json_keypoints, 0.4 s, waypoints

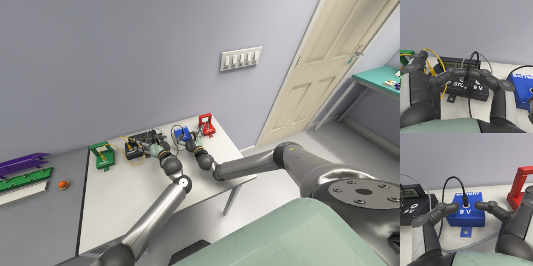R 680 -179 865, 99 10 -11, 10 -99 -5, 26, tips 0 -22 129, 23 102 129, 0 22 130, -23 102 129. L 670 -1 919, 96 21 -16, 20 -97 -11, 0, tips 0 11 130, 23 -78 145, 0 -5 132, -23 -88 140. Base. Camera 128 -33 1477, 63 -27 -73, -39 -92 0
{"right": {"points": [561.6, -191.0, 878.0, 678.1, -155.9, 866.4, 682.5, -201.8, 864.0], "thumb": [0.0, -21.9, 128.7], "index": [23.0, 102.4, 129.2], "middle": [0.0, 22.0, 130.3], "ring": [-23.0, 102.5, 129.3]}, "left": {"points": [554.1, -26.2, 938.0, 671.8, -10.4, 918.2, 667.9, 9.1, 920.5], "thumb": [0.0, 10.8, 129.6], "index": [23.0, -77.7, 145.1], "middle": [0.0, -5.1, 131.7], "ring": [-23.0, -88.4, 140.5]}, "base": [0.0, 0.0, 0.000]}

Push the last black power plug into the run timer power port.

{"right": {"points": [507.4, -227.8, 944.0, 618.8, -186.3, 916.5, 626.0, -230.5, 915.2], "thumb": [0.0, -21.5, 128.9], "index": [23.0, 102.8, 128.9], "middle": [0.0, 21.0, 130.2], "ring": [-23.0, 104.4, 127.4]}, "left": {"points": [594.0, -54.8, 924.7, 711.7, -39.3, 904.6, 707.9, -19.8, 906.9], "thumb": [0.0, -6.2, 116.6], "index": [23.0, -77.6, 145.2], "middle": [0.0, 21.0, 108.6], "ring": [-23.0, -88.6, 140.4]}, "base": [-0.1, 0.0, 0.000]}
